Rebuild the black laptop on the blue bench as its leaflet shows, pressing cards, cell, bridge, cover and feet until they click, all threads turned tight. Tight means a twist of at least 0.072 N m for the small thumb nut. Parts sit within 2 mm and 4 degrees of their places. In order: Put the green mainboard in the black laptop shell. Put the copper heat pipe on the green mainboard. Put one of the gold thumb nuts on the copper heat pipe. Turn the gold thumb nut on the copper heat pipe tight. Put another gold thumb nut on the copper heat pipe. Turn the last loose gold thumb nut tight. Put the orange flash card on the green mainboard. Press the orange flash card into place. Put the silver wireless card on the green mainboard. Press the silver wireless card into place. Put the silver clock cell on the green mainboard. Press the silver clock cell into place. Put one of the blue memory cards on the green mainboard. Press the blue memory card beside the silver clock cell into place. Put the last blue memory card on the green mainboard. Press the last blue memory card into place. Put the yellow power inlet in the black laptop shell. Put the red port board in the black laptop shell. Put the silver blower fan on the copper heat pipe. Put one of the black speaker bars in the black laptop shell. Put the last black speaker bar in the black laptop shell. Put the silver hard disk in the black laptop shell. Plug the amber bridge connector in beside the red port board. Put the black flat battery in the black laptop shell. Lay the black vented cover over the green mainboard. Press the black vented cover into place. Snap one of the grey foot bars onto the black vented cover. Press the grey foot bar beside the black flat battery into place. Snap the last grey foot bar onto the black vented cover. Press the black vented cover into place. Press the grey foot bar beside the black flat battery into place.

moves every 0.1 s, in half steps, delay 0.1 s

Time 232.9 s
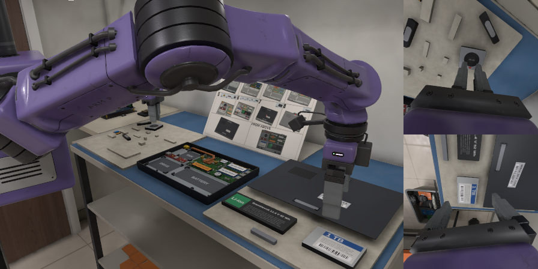C520 R559584378500600500552500585094e495505329 L444600569500600501546500589019e368536535

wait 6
L501500497
hold
hold
L501500497500500500540
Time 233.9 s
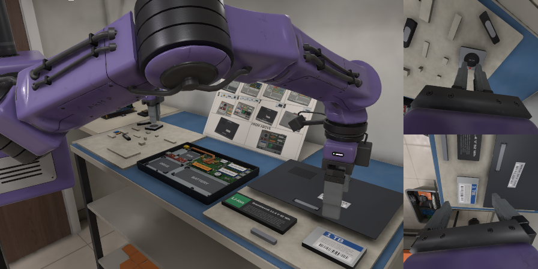C520 R559584378500600500552500585094e495505329 L444600569500600500546500589019e368536535

L501500497500500500540
L501500497500500500534
hold
hold
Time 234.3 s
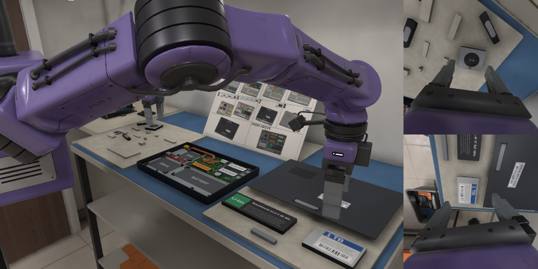C520 R559584378500600500552500585094e495505329 L444600569500600500546500589071e368536535

hold
L499506498
L494514501
L490522502
L489528505
L491530504
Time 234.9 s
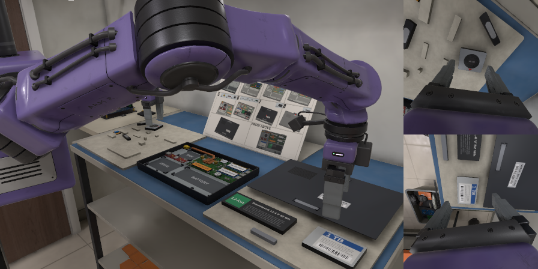C520 R559584378500600500552500585094e495505329 L443602570500600500547500589071e367537535

L495528502
L497522499
hold
hold
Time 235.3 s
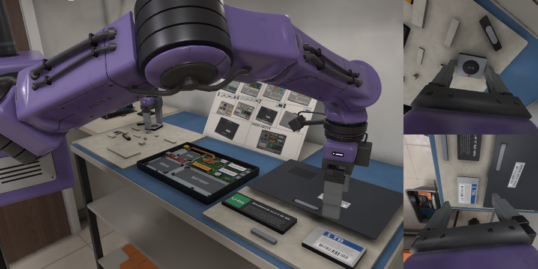C520 R559584378500600500552500585094e495505329 L442606570500600500546500589071e367537535

hold
hold
L501500497498500501486
hold
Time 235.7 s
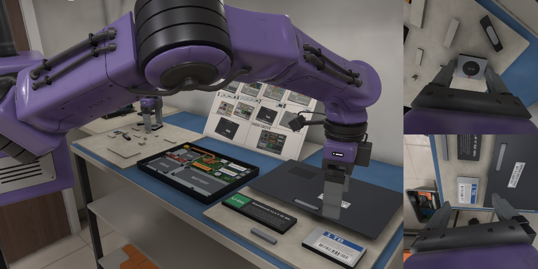C520 R559584378500600500552500585094e495505329 L442607570500600500546500589061e367537535

hold
L501502497500500500493
L501496497
L501484497500500500504
L503468497
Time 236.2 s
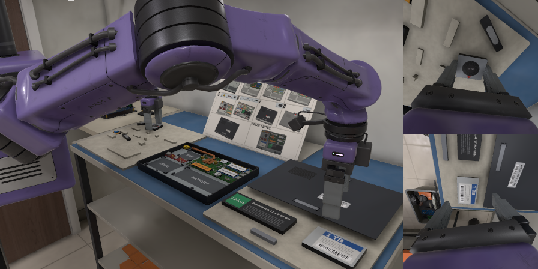C520 R559584378500600500552500585094e495505329 L442606570500600500546500589061e367537535

L505454491
L510450483500496500500
L514456472500490500500
L524464455500478500500
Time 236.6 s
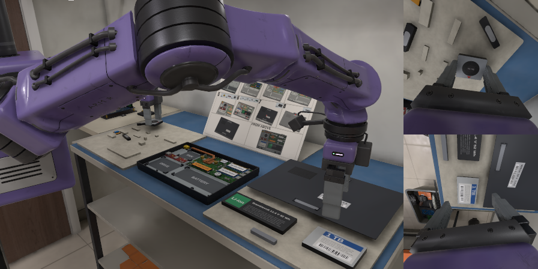C520 R558584378500600500552500585094e495505329 L443600569500600500546500589061e367535535

L536470432500468500500e509500500
L550472406500458500500e516502502
L562474381500448500500
L568478370500442500500
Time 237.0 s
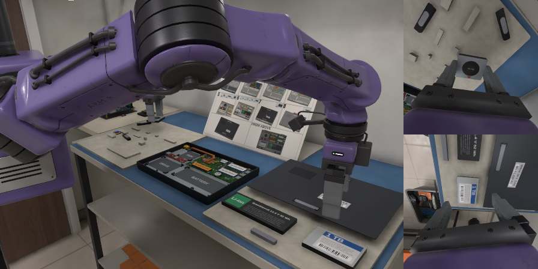C520 R558584378500600500552500585094e495505329 L449594558500600500529500596061e369535536

L569482369498440501500
L562488383498446501500
L552494403498454501500e539500498
L541498423500464500500
